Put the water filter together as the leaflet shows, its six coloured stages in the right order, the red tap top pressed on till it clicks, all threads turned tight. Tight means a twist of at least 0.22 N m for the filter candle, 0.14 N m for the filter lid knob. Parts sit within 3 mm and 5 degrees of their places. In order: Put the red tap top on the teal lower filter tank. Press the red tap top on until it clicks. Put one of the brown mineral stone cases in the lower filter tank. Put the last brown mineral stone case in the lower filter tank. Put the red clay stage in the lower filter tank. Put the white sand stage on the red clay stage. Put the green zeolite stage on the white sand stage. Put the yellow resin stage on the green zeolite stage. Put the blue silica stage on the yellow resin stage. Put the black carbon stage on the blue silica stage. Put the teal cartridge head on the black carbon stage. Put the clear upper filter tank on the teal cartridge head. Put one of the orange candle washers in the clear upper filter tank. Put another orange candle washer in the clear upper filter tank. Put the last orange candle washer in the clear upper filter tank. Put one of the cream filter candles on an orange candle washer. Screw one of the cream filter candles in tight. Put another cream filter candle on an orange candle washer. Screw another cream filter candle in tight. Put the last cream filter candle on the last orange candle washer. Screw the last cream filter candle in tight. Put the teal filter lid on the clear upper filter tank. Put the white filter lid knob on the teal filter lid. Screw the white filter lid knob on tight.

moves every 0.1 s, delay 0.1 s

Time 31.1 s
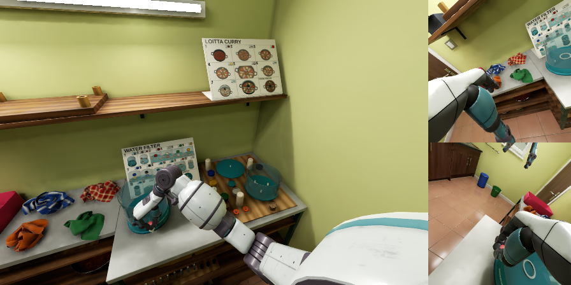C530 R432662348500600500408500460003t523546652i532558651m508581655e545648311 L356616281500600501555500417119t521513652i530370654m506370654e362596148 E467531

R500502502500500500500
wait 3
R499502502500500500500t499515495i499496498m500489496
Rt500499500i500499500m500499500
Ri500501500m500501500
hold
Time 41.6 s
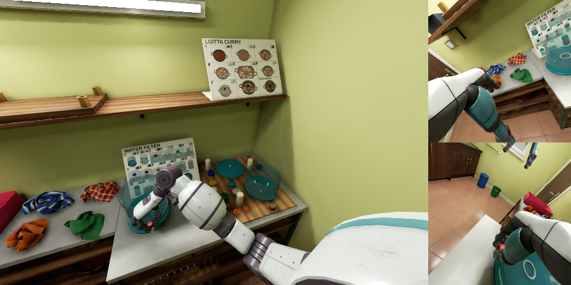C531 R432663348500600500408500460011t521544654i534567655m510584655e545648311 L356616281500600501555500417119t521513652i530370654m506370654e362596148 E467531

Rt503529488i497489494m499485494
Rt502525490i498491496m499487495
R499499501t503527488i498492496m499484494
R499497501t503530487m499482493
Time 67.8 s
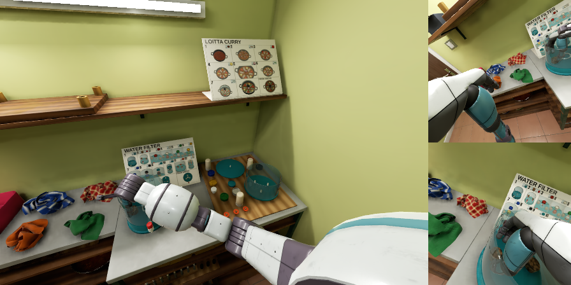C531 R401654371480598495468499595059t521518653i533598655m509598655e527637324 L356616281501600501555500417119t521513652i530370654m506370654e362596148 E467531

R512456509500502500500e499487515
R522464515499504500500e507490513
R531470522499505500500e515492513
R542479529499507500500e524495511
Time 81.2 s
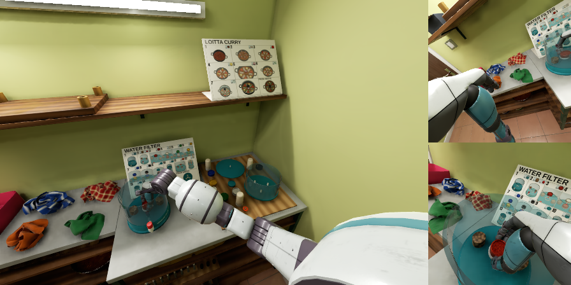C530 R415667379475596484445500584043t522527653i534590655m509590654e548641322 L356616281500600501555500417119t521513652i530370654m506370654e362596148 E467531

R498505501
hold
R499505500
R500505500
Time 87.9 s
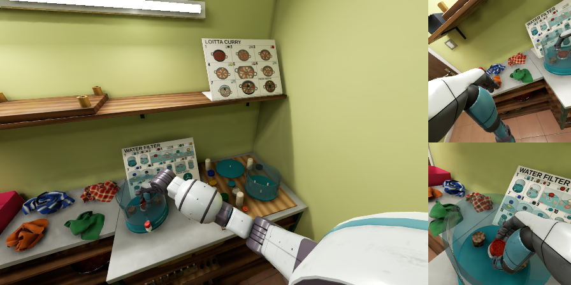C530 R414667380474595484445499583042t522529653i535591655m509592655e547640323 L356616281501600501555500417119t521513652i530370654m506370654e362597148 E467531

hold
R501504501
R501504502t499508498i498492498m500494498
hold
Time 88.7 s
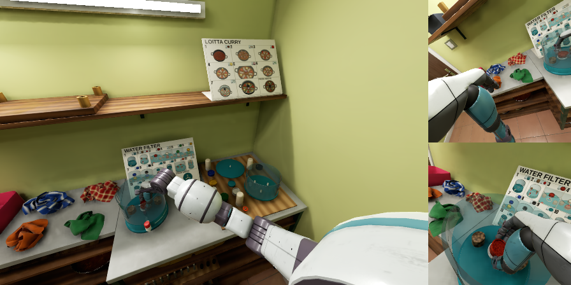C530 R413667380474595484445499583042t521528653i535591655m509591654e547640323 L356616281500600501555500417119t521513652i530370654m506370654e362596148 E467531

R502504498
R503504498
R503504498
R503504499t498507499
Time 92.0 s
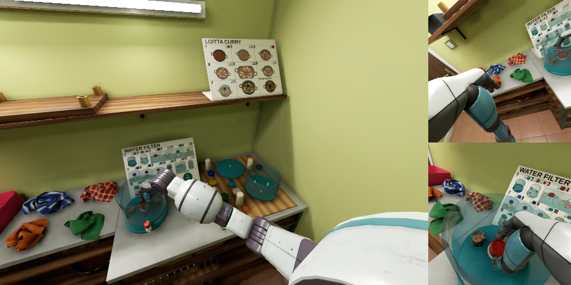C531 R414667379474595484445499584045t520527653i535593655m509592655e547640322 L356616281500600501555500417119t521513652i530370654m506370654e362596148 E467531

R501500500t500498500i500501500
R501497499t500495500i500504500m500505500
R500492499t501492500i499507500m500506500
R500484499
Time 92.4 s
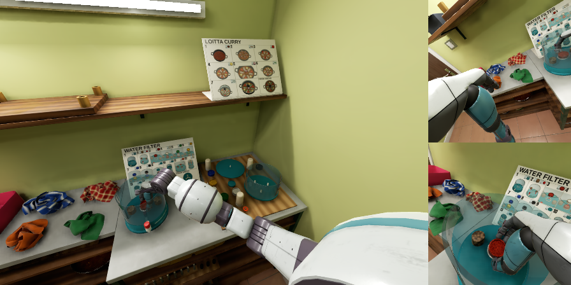C531 R414666379474595483445500584054t520522653i535597655m509596654e547640323 L356616281500600501555500417119t521513652i530370654m506370654e362596148 E467531

R500475500i499502500m500502500
R500463500i500499500
R501453500
R507452502500502499500
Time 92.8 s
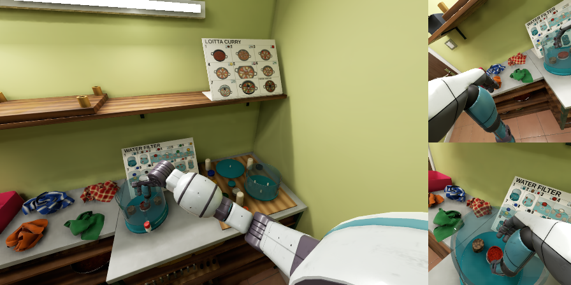C531 R414650379474595484445499584060t521518653i534599655m509598654e546637327 L356616281500600501555500417119t521513652i530370654m506370654e362596148 E467531

R515458503500503499500e504487515
R526464505501505498500
R538470509502508497500
R550478512502512497500
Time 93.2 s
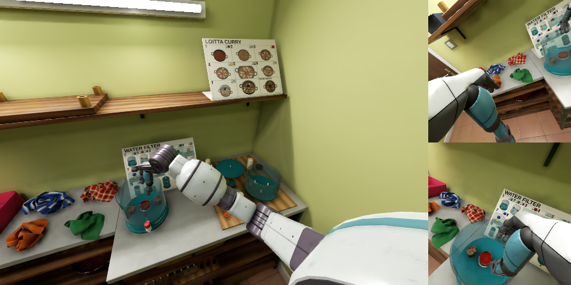C531 R425634381475596488453499588060t521518653i534599655m509598654e551632332 L356616281501600501555500417119t521513652i530370654m506370654e362596148 E467531

R558487513502516495500
R562495514503519494500
R562499515503520493500
R562504515502521492500e533496497
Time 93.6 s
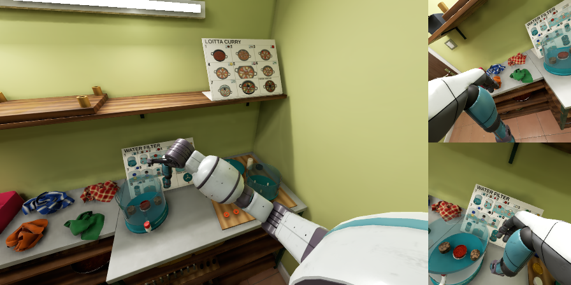C531 R452630388480598498478497597060t521518653i534599655m509598654e566632331 L356616281501600501555500417119t521513652i530370654m506370654e362596148 E467531

R562507515502522492500e531495497
R562509515502523491500e527496497
R562510515501523490500e524496497
R561508516500523491500e522495497
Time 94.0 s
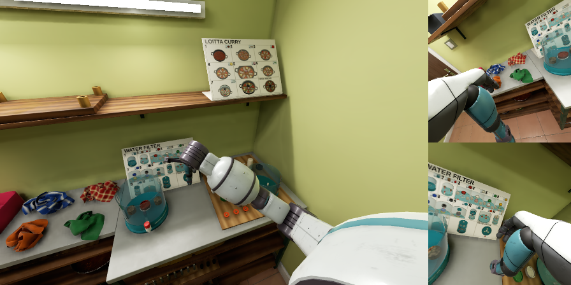C531 R479633395491599506511495599060t521518653i534599655m509598654e579630329 L356616281501600501555500417119t521513652i530370654m506370654e362596148 E467531

R561509516499522491500e521494497
R562512516499521491500e522495496
R562514516499520492500e523495495
R561518517498519493500e524495494
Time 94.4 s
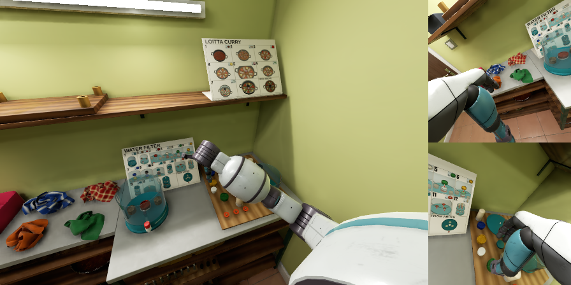C531 R506637402504600505541494591060t521518653i534599655m509598654e589628327 L356616281501600501555500417119t521513652i530370654m506370654e362596148 E467531

R558521516498517493500e523495493
R550525514498513494500e521497491
R540527511499509496500e518499489
R525526506499506497500e512502490
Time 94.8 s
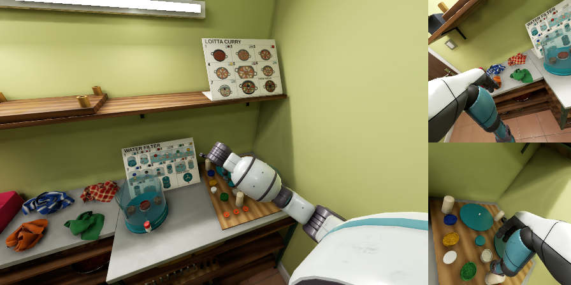C531 R528647408511599501558493581060t521518653i534599655m509598654e598627323 L356616281501600501555500417119t521513652i530370654m506370654e362596148 E467531

R512522503
R504513501
hold
R500500500
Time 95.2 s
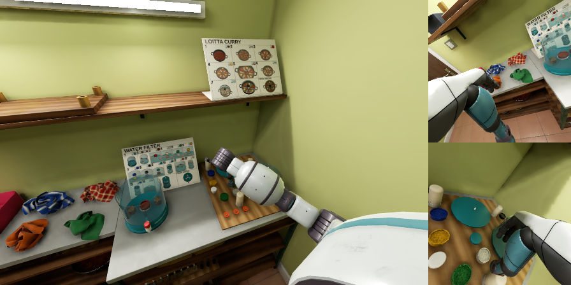C531 R531653409512599500559493580060t521518653i534599655m509598654e600628321 L356616281500600501555500417119t521513652i530370654m506370654e362596148 E467531

hold
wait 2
R501511502
R503523503
R504534504
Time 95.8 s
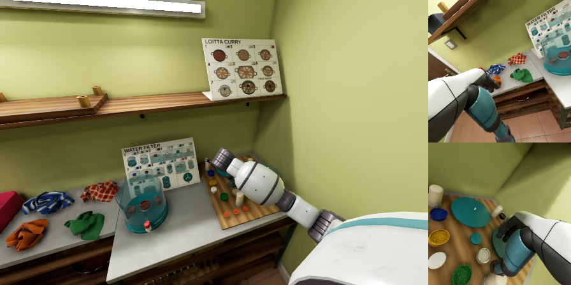C530 R532656409513599500559493580060t521518653i534599655m509598654e600629320 L356616281500600501555500417119t521513652i530370654m506370654e362596148 E467531

R504538506
R504540505e501507491
R504538504e501506492
R502529502e500505493
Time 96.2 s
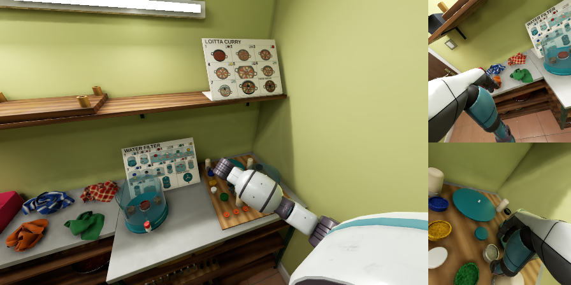C531 R533673411513599499559493580060t521518653i534599655m509598654e599632316 L356616281501600501555500417119t521513652i530370654m506370654e362596148 E467531

R501520501
R500511500
hold
hold
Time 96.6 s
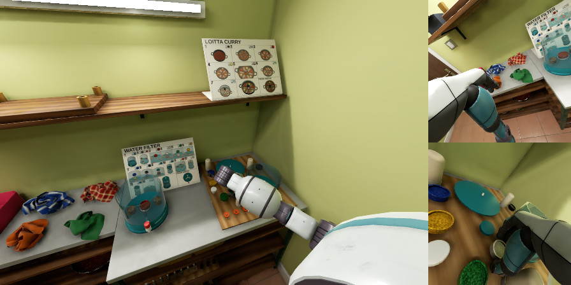C530 R534680412513599500559493580059t521519653i534599655m509598654e599634315 L356616281500600501555500417119t521513652i530370654m506370654e362596148 E467531

Rt501499501
Rt501498501
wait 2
Rt500503500i500496500m500497500
Rt500505500i500495500m500495500
Ri500495500
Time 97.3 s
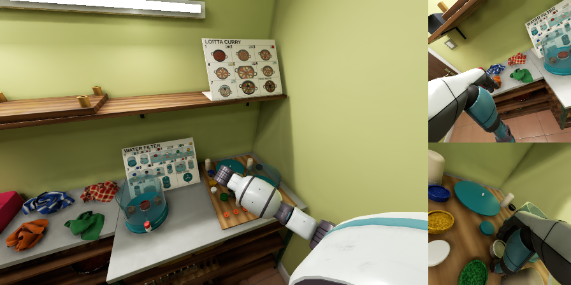C530 R534680412512599500559493580057t521519653i534597655m509597654e599634315 L356616281501600501555500417119t521513652i530370654m506370654e362597148 E467531

Ri500495500m500496500
Rt501505500i500495500m500496501
Ri500495500m500496501
Rt501505500i500495500m500495500
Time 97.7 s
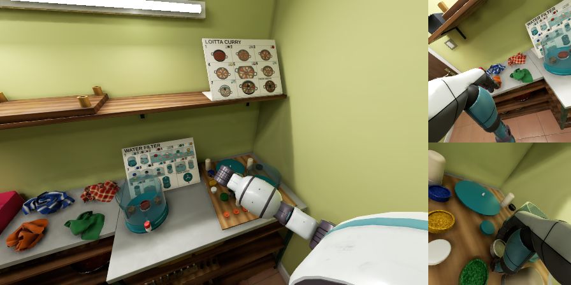C530 R534680412512599500559493580049t521522654i534590655m509591655e599634315 L356616281501600501555500417119t521513652i530370654m506370654e362597148 E467531

Rt500506500i500495500m500494500
Rt500501500i500494500m500494500
Rt501505499i500499499m500498499
Rt501509498i499498499m500498498
R500501500t501514498i499497499m500497498
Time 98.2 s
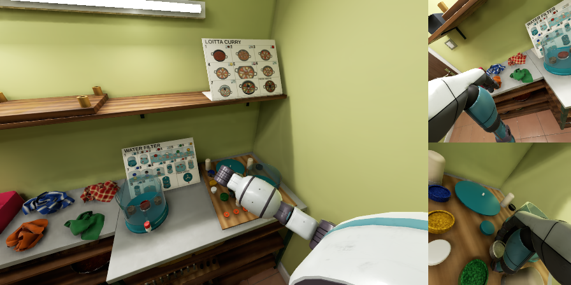C530 R534680412512599500559493580044t521522654i534586655m509587655e599634315 L356616281501600501555500417119t521513652i530370654m506370654e362596148 E467531

R500495500i499496499
R500487500i499494499m500495499
R500474500m500494498
R500465500
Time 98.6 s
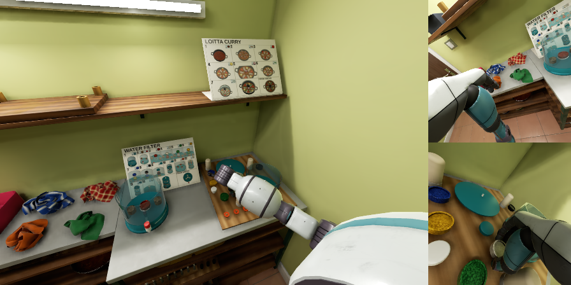C531 R534676412512599500559492580043t521524653i534587655m509588655e599632315 L356616281500600501555500417119t521513652i530370654m506370654e362596148 E467531

R500459500e504489512
R498457499e503488513
R490460497500498500500e497491513
R480465495500496500500e490494513
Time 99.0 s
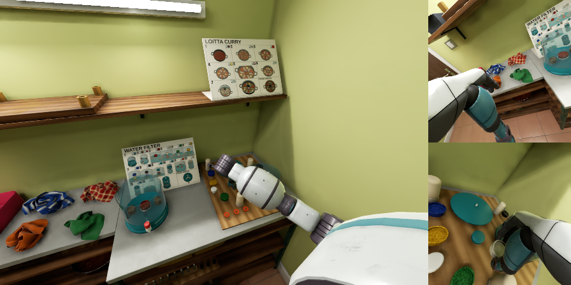C531 R533658411512599501559492580042t521524653i533587655m509588654e600628321 L356616281500600501555500417119t521513652i530370654m506370654e362596148 E467531

R467471491499493500500e482497515
R454473488499490500500e476499516
R446478486500487499500e472501515
R442482485500484500500e470501514
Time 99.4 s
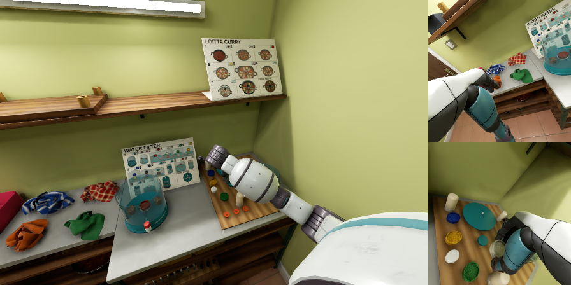C531 R517645407512599502549492587042t521524653i533587655m509588654e590627327 L356616281500600500555500417119t521513652i530370654m506370654e362596148 E467531

R441485484499483500500e470501513
R441486484500482500500e470501512
R441486484500480501500e470500511
R441487484499480501500e470499510
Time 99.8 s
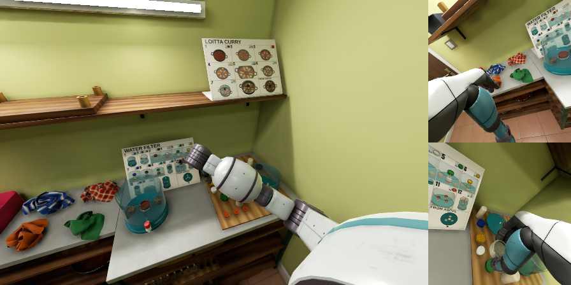C531 R491639400513599506524491597042t521524653i533587655m509588654e577628332 L356616281500600500555500417119t521513652i530370654m506370654e362596148 E467531

R441486484499480501500e469498510
R441486484500479501500e469497510
R441487484500479501500e468497510
R441487484500480501500e466496509
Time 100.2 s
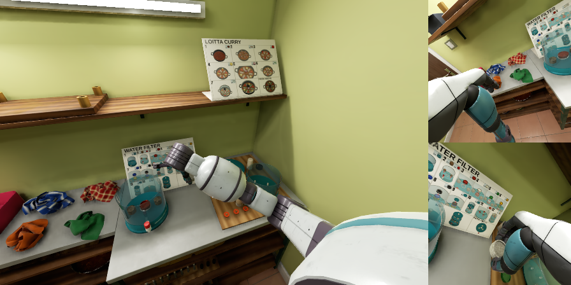C531 R465632393511599509493492599042t521524653i533587655m509588654e562626337 L356616281500600500555500417119t521513652i530370654m506370654e362596148 E467531

R440489485499480501500e464495507
R440492485499481501500e464495505
R440497484500482501500e464496503
R441503484500484501500e465498500
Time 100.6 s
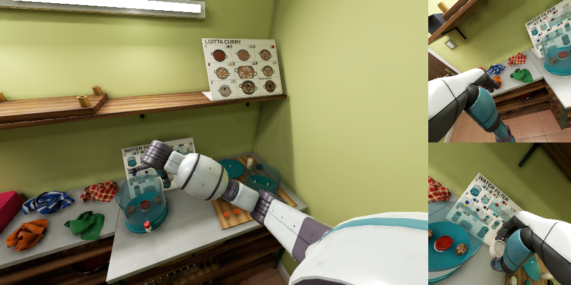C531 R439628386508599511465492593042t521524653i533587655m509588654e546623340 L356616281500600500555500417119t521513652i530370654m506370654e362597148 E467531

R448511486499487502500e470501497
R456519489499489502500
R469529491500493501500
R480531494500496501500
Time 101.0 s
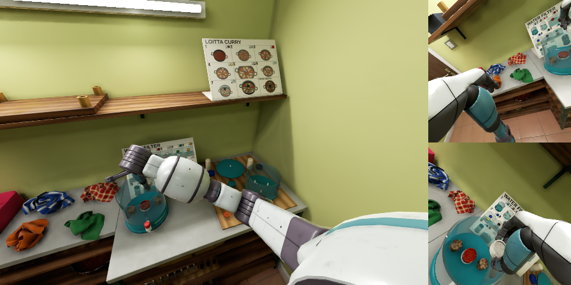C531 R417634380506599512448493585042t521524653i533587655m509588654e534624338 L356616281501600500555500417119t521513652i530370654m506370654e362596148 E467531

R490529498500498501500
R496523500
R499513500
hold
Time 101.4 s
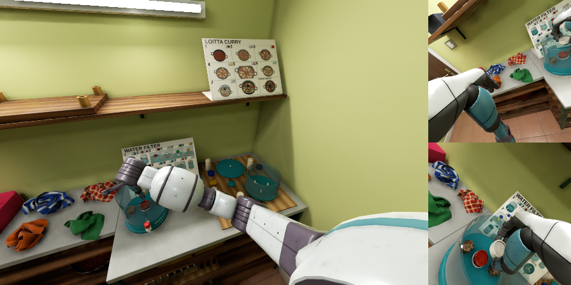C531 R413644379505599512446493584042t521524653i533587655m509588654e534628335 L356616281500600501555500417119t521513652i530370654m506370654e362596148 E467531

hold
hold
hold
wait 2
R499512500
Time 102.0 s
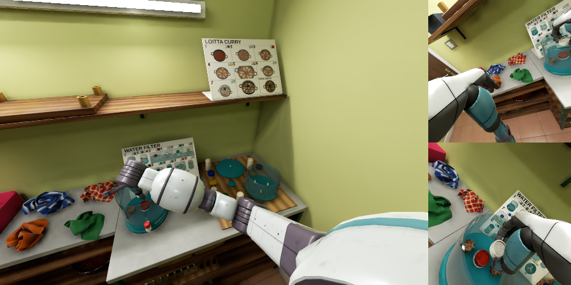C531 R413645379505599512446492584042t521524653i533587655m509588654e534628335 L356616281500600501555500417119t521513652i530370654m506370654e362596148 E467531

R498524500
R498533500e505508494
R498532501
R499528501t500512498i500494499m500495499
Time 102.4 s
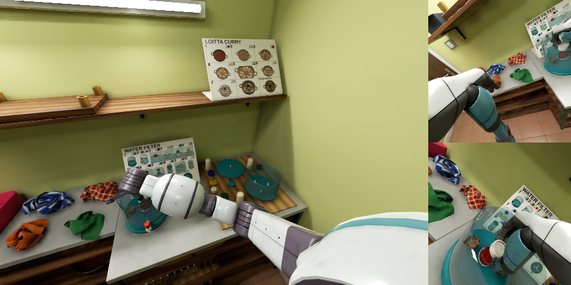C531 R412657379505599512446493584042t521524653i533587655m509588654e535631332 L356616281500600501555500417119t521513652i530370654m506370654e362596148 E467531

R500519500
R500512500
R500509499
R500505499
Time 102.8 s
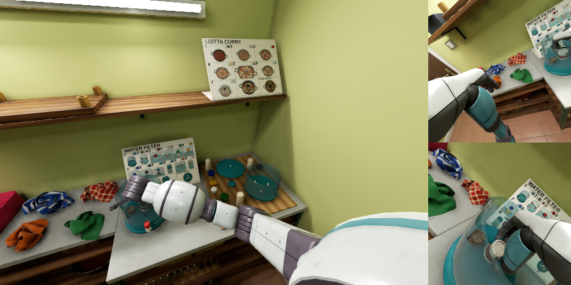C531 R412664379505599512446492584042t521524653i534587655m509588654e536633330 L356616281500600501555500417119t521513652i530370654m506370654e362596148 E467531

hold
hold
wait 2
R500501500500499500500t500506499i500497499m500497499
Rt500499500i500499500m500499500
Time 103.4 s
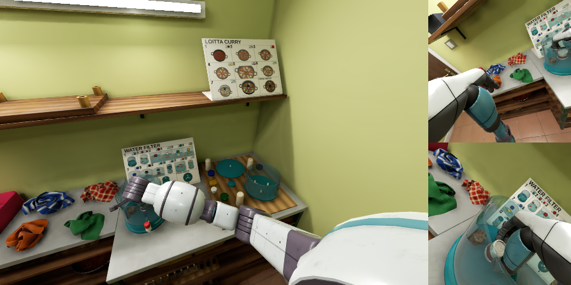C530 R412664379505599512445492583043t520524653i534587655m509588655e536633330 L356616281501600501555500417119t521513652i530370654m506370654e362596148 E467531

Ri500501500m500501500
hold
Rt500499500i500501500m500501500
Ri500502500m500502500
R501497500t500495500i500506500m500506500
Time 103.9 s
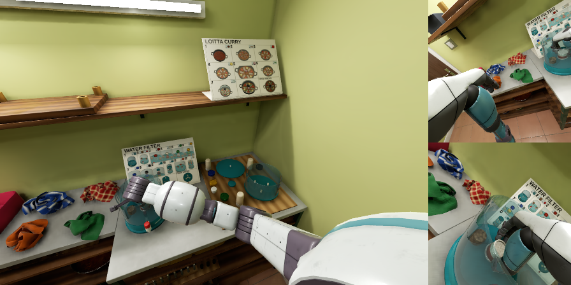C531 R412664379505599512445492583047t520522653i534589655m509590655e536633330 L356616281501600501555500417119t521513652i530370654m506370654e362596148 E467531

R501492500t501493500i499510500m500509500
R500483500t501495500m500507500
R500473499t501499500
R500460500e495487511
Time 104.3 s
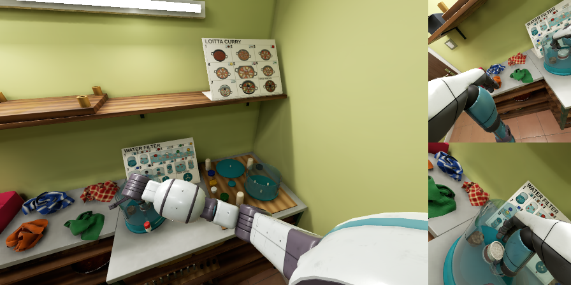C531 R412657379505599513445492583061t521516653i534598655m509598655e536631331 L356616281500600501555500417119t521513652i530370654m506370654e362596148 E467531

R501452501500501500500e493484515
R507453502499502500500e496485513
R515462502499503500500e502490510
R527468506499506500500e511493509
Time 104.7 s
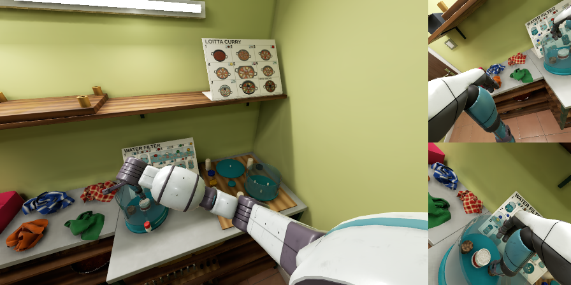C531 R415638379504599512447492585061t521517653i533598655m509599655e535626337 L356616281501600501555500417119t521513652i530370654m506370654e362596148 E467531

R539478508499510500500e520497506
R551489511499515500500e529502501
R560497512498519500500e535505497
R564507513497521501500e539509493
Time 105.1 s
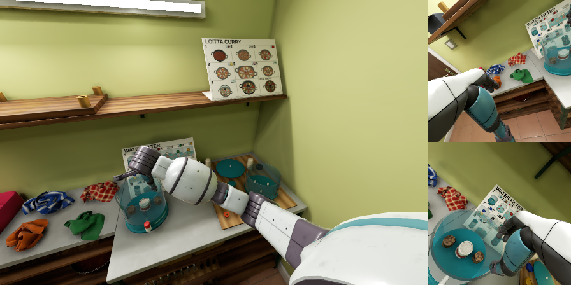C531 R436632383505599509466493594061t521517653i533598655m509599655e547626338 L356616281501600501555500417119t521513652i530370654m506370654e362596148 E467531

R565513513498523501500e539510490
R565517513498524501500
R564519513498524501500
R564522512498524501500
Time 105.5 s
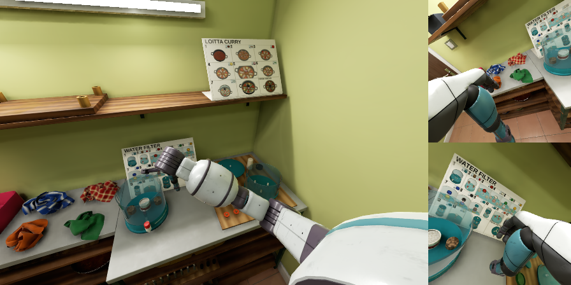C531 R464638389504600504500496600061t521517653i533598655m509599655e564631332 L356616281501600501555500417119t521513652i530370654m506370654e362596148 E467531

R563523512499524501500e536508483
R563524513499523501500e536506483
R562527513499521501500e535506481
R559532511500519501500e535506478
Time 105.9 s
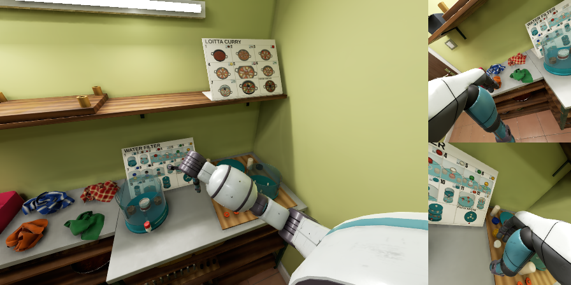C531 R491648394501600501533499594061t521517653i533598655m509599655e581634324 L356616281501600501555500417119t521513652i530370654m506370654e362596148 E467531

R555536510500517500500e533505477
R546538509500512500500e527504478
R534539507500508500500e522504481
R520534503500505500500
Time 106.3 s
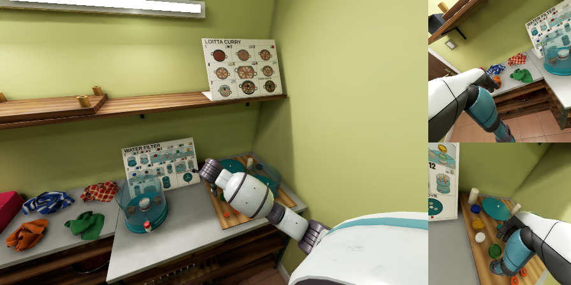C531 R511664398499600500551500586061t521517653i533598655m509599655e593637315 L355616281501600501555500417119t521513652i530370654m506370654e362596148 E467531

R509525501
R502512501
R500505500501500499500
hold
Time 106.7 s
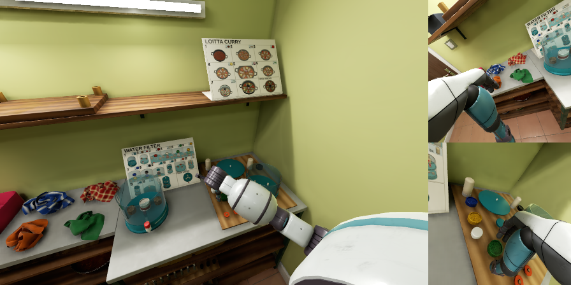C531 R513671399500600501552499585061t521517653i533598655m509599655e594638312 L356616281500600501555500417119t521513652i530370654m506370654e362596148 E467531

hold
hold
R503505505
R506510510
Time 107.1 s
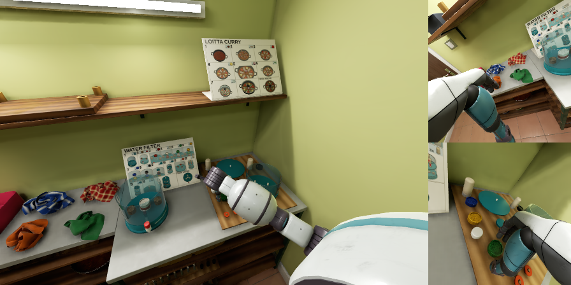C531 R514672400500600501552499585061t521517653i533598655m509599655e594638312 L356616281500600501555500417119t521513652i530370654m506370654e362596148 E467531

R506513509
R504515506
R502515502
R500513501
